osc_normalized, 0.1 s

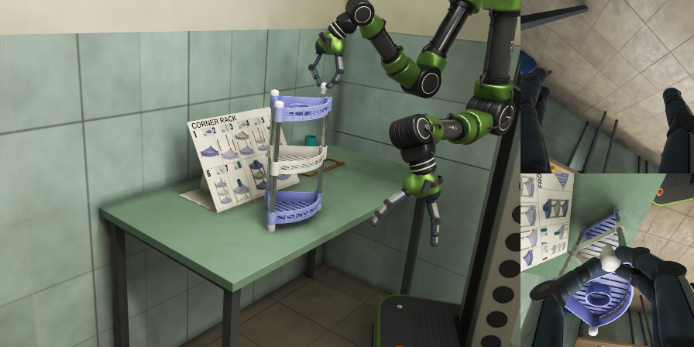R 512 56 410, 5 13 -99, -99 12 -4, 14, tips 0 -14 144, 12 17 147, -12 16 147. L 244 489 147, 22 24 -94, -97 -8 -24, 126, tips 0 75 145, 12 -74 147, -12 -74 147. Base. Camera 360 1624 660, 20 -92 -34, -97 -23 5

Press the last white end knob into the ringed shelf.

[-0.025, 0.048, 0.002, 0.008, 0.008, 0.004, 1.00, 0.000, 0.000, 0.000, 0.000, 0.000, 0.000, 0.000, 0.000, 0.000, 0.000, 0.000, 0.000, 0.000, 0.000, 0.000, -1.00, 0.000, 0.000, 0.000, 0.000, 0.000, 0.000, 0.000, 0.000, 0.000, 0.000, 0.000, 0.000]
